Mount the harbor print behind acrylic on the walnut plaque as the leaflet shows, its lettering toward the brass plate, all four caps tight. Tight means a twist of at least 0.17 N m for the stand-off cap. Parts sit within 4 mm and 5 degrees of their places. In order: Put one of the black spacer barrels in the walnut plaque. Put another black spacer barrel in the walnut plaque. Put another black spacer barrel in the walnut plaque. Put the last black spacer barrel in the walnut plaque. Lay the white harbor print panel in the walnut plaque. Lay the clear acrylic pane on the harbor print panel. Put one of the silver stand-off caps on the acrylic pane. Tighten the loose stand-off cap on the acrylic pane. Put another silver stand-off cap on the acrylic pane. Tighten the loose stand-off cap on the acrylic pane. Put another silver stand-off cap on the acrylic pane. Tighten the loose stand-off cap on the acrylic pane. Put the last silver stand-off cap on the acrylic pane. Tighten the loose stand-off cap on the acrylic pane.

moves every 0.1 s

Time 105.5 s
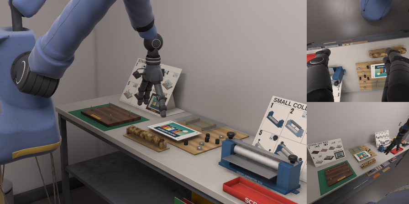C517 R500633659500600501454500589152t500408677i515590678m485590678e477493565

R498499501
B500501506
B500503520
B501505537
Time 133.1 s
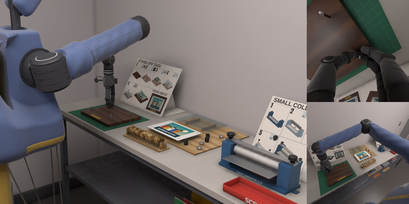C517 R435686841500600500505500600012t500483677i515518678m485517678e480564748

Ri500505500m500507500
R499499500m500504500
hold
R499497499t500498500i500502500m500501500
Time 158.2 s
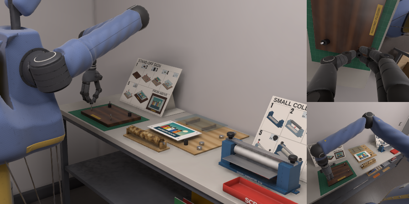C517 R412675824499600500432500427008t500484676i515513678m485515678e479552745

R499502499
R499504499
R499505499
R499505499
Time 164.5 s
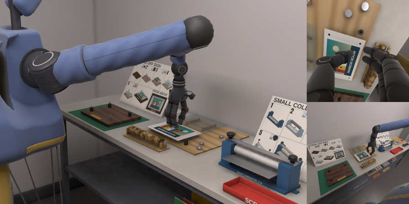C517 R532672717499600501438500422027t500475677i515524678m485524678e535552613

R529511473e499512474
R517514485e501512489
R506514494499500499500
R500508499
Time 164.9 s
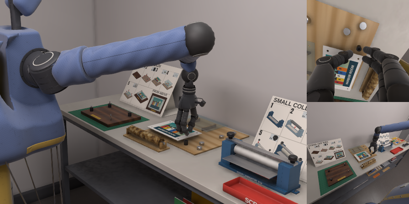C517 R541678709499600501438500421027t500475677i515524678m485524678e535556606

hold
R498498500
hold
hold
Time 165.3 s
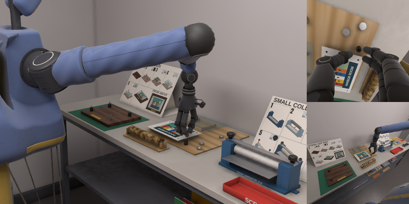C517 R541678709500600500438500421027t500475677i515524678m485524678e535556606

hold
R498498501
hold
R498498501
hold
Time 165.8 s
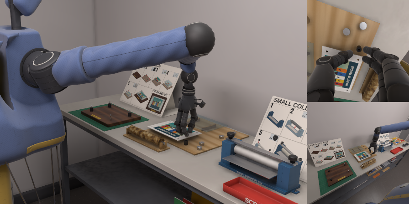C517 R541678709500600500438500421027t500475677i515524678m485524678e535556607

hold
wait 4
R498504500
R498509500
R498512499
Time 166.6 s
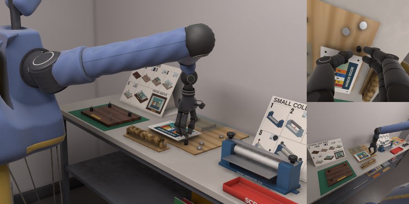C517 R541681709500600500438500421027t500475677i515524678m485524678e536557607

R498512500
R498512500
R498512500
R498511500
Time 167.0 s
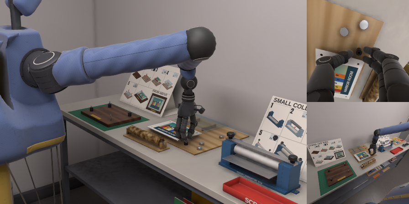C517 R540686709500600500438500421027t500475677i515524678m485524678e537560608

R498510500
R499505500
R499501500e500500500
hold
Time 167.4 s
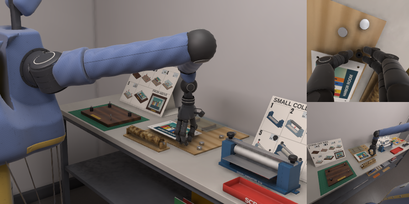C517 R541690709500600500438500421027t500475677i515524678m485524678e537562609

Rt500504500i500496500m500496500
Rt500505500m500495500
Rt500505500i500496500
Rt500505500i500496500m500495500
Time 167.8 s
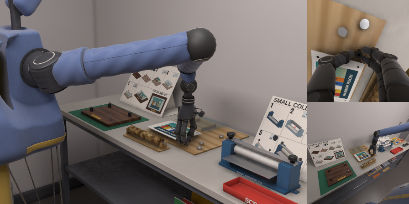C517 R540690709500600500438500421019t500479677i515520678m485520678e537561609

Rt500505500i500496500m500495500
Rt500505500i500496500m500495500
Rt500505500i500496500m500495500
Rt500501500i500499500m500495500
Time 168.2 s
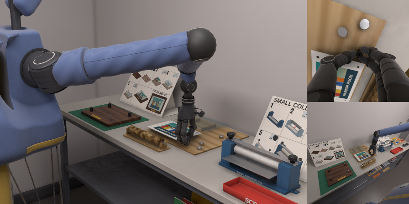C517 R540690709500600500438500421010t500484677i515517678m485515678e537561609

Rt500502499i500499499m500499499
Rt500505497i500497498m500497498
Rt500505498i500497499m500499499
Rt500504499m500498499
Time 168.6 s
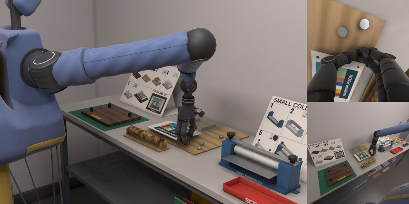C517 R540690709500600500438500421008t500485676i515516677m485515678e537561609

Rm500497499
Rt500503499
hold
R499497500
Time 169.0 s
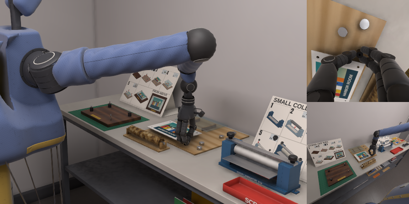C517 R540690709500600500438500421008t500485676i515516678m485515678e537561609

R499488500
R497476501i500496499
R490463506
R481457514t500504499e496480507
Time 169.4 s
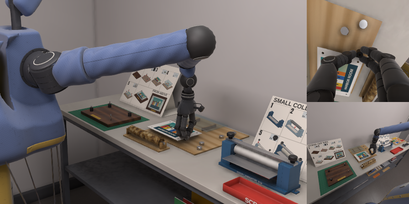C517 R539681710500600501438500421008t500485676i515516678m485515678e536558607

R468464525e498480521
R456477534t500504498m500496499e500483535
R450490539e502489544
R449496540e502492547
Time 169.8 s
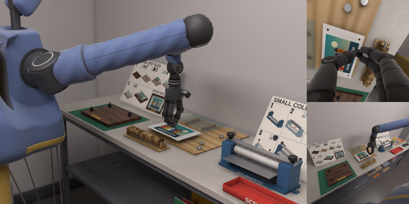C517 R523671723500600500438501421008t500485676i515516678m485514678e535550621

R449498539e500493549
R448498538e499495549
R448497538e496496552
R449498539e494496553
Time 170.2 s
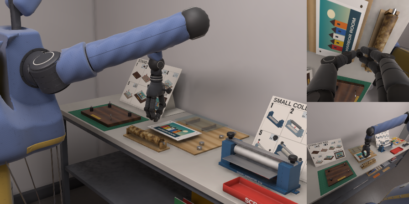C517 R501670739500600500438500421008t500485676i515516678m485514678e534546644

R448499540
R448498539
R449498539e487499554
R449498539e484499555
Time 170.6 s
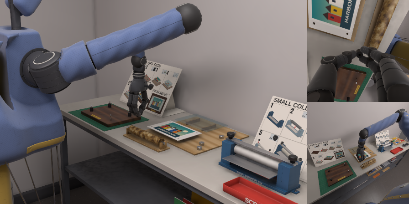C517 R480670756500600500438500421008t500485676i515516678m485514678e529544669

R449498539e482500554
R448498539e480502554
R449499538e478503552
R452500536e477504548
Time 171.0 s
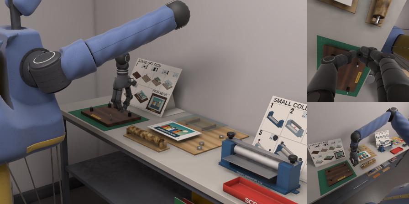C517 R458670773500600500438500421008t500485676i515516678m485514678e520543693

R458502531e478505542
R467506524
R480511514
R491513507
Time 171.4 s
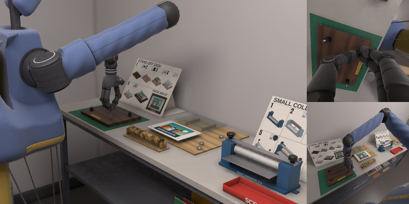C517 R444673783500600500438500421008t500485676i515516678m485514678e512546709

R497508502
hold
hold
hold
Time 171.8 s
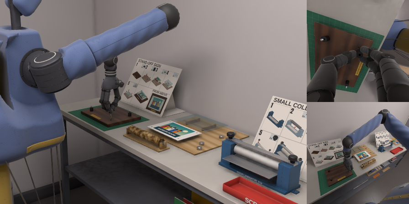C517 R444675784500600500438500421008t500485676i515516678m485514678e512547710

hold
hold
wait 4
R499499499
hold
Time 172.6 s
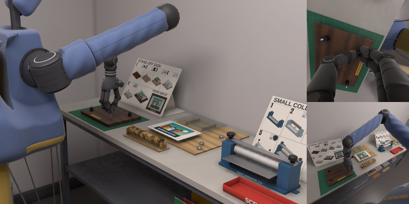C517 R444675784500600500438500421008t500485676i515516678m485514678e512547710

hold
hold
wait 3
R498501500
R499503500
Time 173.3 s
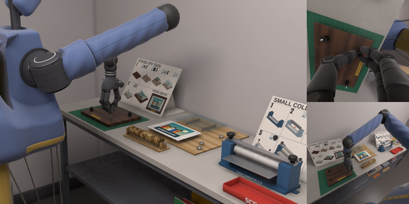C517 R444676784500600500438500421008t500485676i515516678m485514678e512548710

R499504501
R499504501
R498505500
R498505499
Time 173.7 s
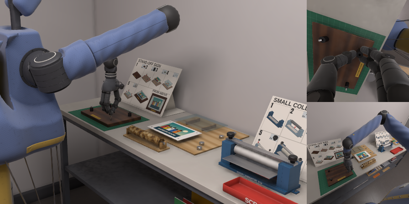C517 R444678784500600500438500421008t500485676i515516678m485514678e512549710

R498505499
R499504500
R499504500
R498504500
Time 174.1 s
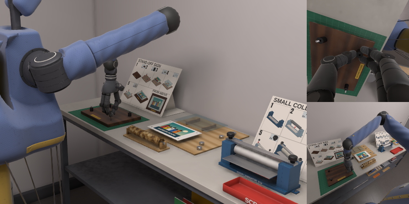C517 R444680784499600500438500421008t500485676i515516678m485514678e512551711

R498504500
R499504501
R499505500
R498505500
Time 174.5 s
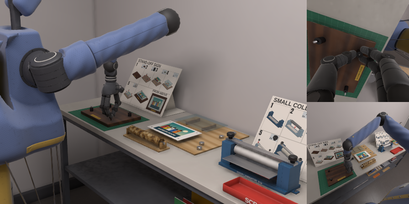C517 R444683784500600500438500421008t500485676i515516678m485514678e513553711

R498504500
R499504500
R499505500
R499505500t500503499i500496498
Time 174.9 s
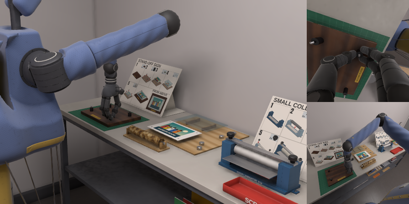C517 R444685784499600500438500421008t500485676i515516678m485514678e513554712

R499504500
R499504500
R498503500
R499499500
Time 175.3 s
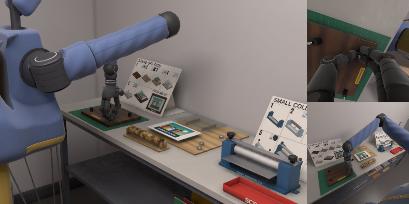C517 R444687784500600501438500421007t500484676i515515677m485513678e513556713

hold
hold
R498499500
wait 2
Rt500504499
Rt500502500i500499500m500499500
Rt500499500i500501500m500501500
Rt500498500i500502500m500502500
Rt500497500i500503500m500503500
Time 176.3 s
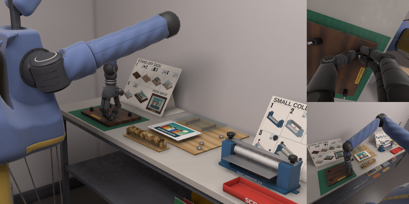C517 R444686784500600501438500421010t500483677i515516677m485514678e513556713

Rt500496500i500504500m500504500
Rt500494500i500507500m500508500
Rt500495500i500504501
Ri500503501
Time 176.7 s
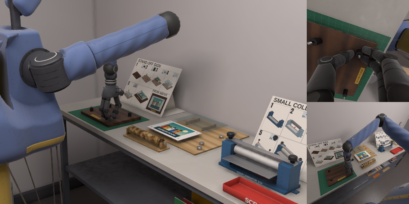C517 R444687784500600501438500421022t500477677i515522677m485521678e513556713

R499497500t500496500i500503501m500504500
R499488500t500489500i500511500m500511500
R501477499t500481500i500519500m500519500
R510466494500501500500t500475500i500525500m500525500
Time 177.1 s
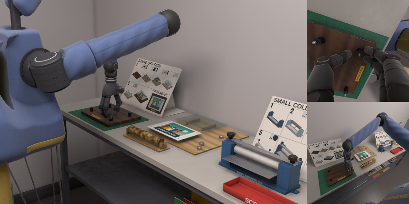C517 R445682784500600501438500421042t500467677i515531678m485532678e513553711

R522463487500502500500t500473500i500527500m500527500
R539471480500504500500t500473500i500528500m500528500e519483457
R550485475499504500500t500475500i500527500m500527500e523491452
R556494472499504500500t500473499i500523500m500522500e524498450
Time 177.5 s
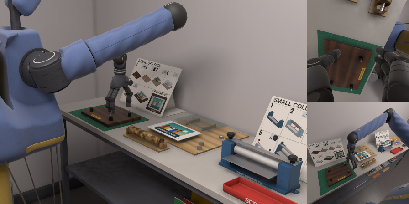C517 R460670776500600501435501424109t500434677i515565679m485565679e520545694

R556498471499504500500t500474499i500525499m500524499e523501449
R556499472500504499500
R555499472500504499500t500495501i500511499m500512499
R555498472499504499500t500496500m500504500e516504452
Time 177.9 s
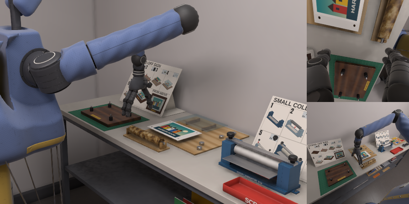C517 R484670764499600501431500428152t500409677i515590678m485589678e529546672

R556499471499504499500t500498499e513503454
R555499472500505499500t500499499e511504455
R555499472500505499500e509506457
R555499472500504499500e507507460
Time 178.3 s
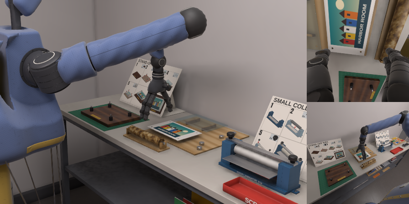C517 R506670753499600501426500432152t500408676i515591678m485591678e534548652

R553500474500504499500e506508464
R544505478499504499500e505508474
R533511483499504499500
R519515491
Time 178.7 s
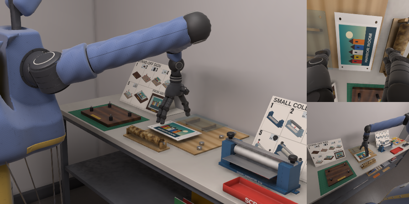C517 R529673742499600500422500437152t500408676i515591678m485590678e536551640

R507514497500501499500
R500507500
R497501500
R497499500
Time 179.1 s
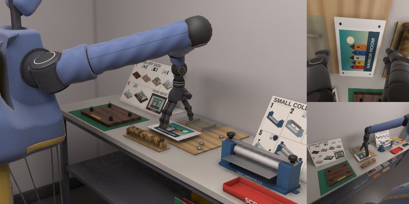C517 R531677741500600500422500438152t500408676i515591678m485590678e537553639

hold
hold
Rt500495498i500505498m500505498
Rt500486492i500514493m500514493
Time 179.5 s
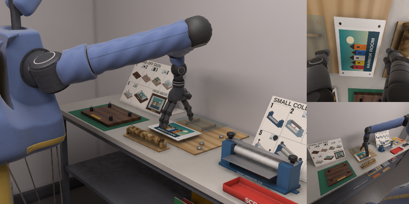C517 R531677741500600500422500438152t500406675i515593677m485593677e537553639

Rt500477484i500522486m500523486
Rt500477483i500522486m500521486
Rt500484487i500516488m500516488
hold
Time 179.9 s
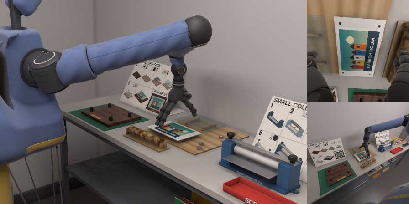C517 R531677741500600500422500438152t500381658i515616662m485616662e537553639

Rt500499498
hold
Rt500509507i500495502m500496502
R499501500t500513511i500487508m500487508
R498505500t500512510i500487509
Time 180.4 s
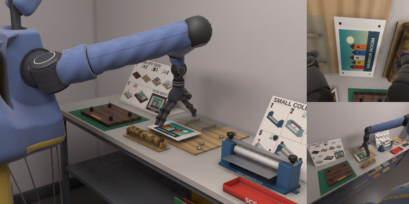C517 R531678741500600500422500438152t500387662i515613663m485614663e537554639

R498508500t500512509i500488509m500489508
R498509500t500512508i500488508m500488508
R498509500t500501501i500499501m500499501
R498509500t500504502i500496502m500496502
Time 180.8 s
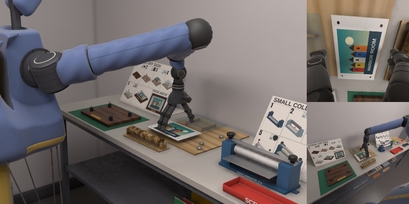C517 R531682741500600500422500438152t500400672i515600673m485601672e538556640

R498509500t500503502i500496503m500495503
R498510500i500495503m500495503e501505503
R499510500i500496503m500496503
R499508500t500501500i500498501m500501500
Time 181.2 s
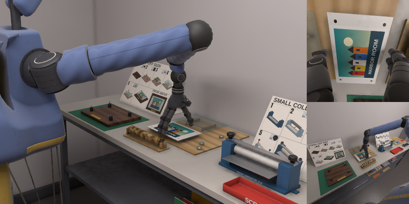C517 R530687741500600500422500438152t500403674i515596675m485597674e538558641

R499506500t500504502i500495502m500497502
R498504500t500501500i500498501m500499501
Rt500503502i500496502m500496502
Rt500498499i500502499m500499500
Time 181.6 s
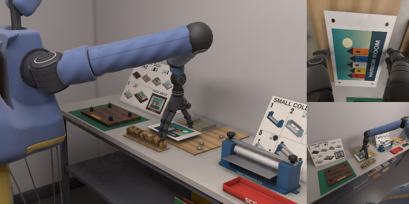C517 R530689741500600500422500438152t500405675i515593676m485596675e539559642

Rt500502502i500497502m500495503
Rt500504501i500496501m500490502
Rt500506502i500496502
Rt500505501i500496501m500496501
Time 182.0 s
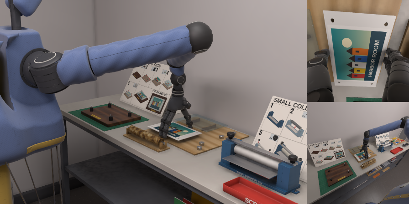C517 R530689741500600500422500438152t500408676i515589678m485588677e539559642

Rt500501501m500498501
Rt500505503i500495502m500494503
Rt500509504i500492503m500490504
Rt500512504i500491503m500490503
R499499500t500512505m500490503
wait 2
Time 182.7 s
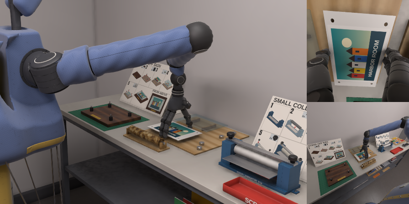C517 R530689741500600500422500438152t500408677i515587679m485587678e539559641

R499491500t500512504
R498481501
R495468504
R489460508
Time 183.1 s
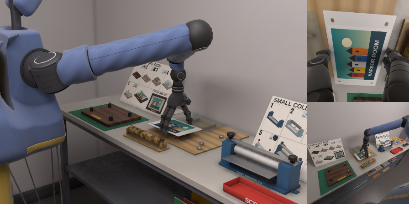C517 R530682742500600501422500438152t500409677i515587679m485587678e538556640

R477463518e493479515
R466472527
R460484533
R459493535
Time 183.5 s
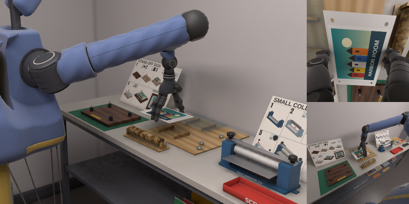C517 R518670752500600500422500438152t500409677i515587679m485587678e535549650

R458498535e493499542
R457498535e491498542
R456498534e490500542
R456498535e489502542
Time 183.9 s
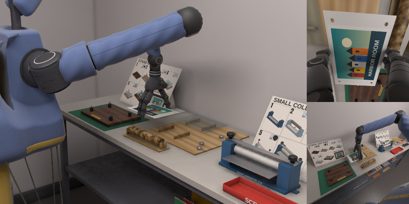C517 R500670766500600500422500438152t500409677i515587679m485587678e531547669

R457498535e487502543
R457499535e486503542
R457499535e484504543
R457499535e482504543
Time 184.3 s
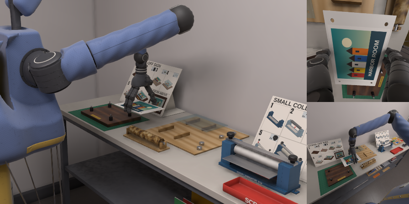C517 R482670781500600500422500438152t500409677i515587679m485587678e524547688

R457498535e480503542
R457498535e479504541
R458498535e478505540
R458499534e476505539
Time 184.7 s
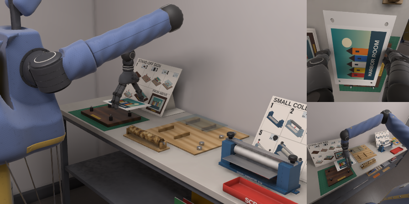C517 R464670797500600500422500438152t500409677i515587679m485587678e514548707

R459501533e475506538
R462504531e476509536
R469509524e482512529
R478515516e488514521
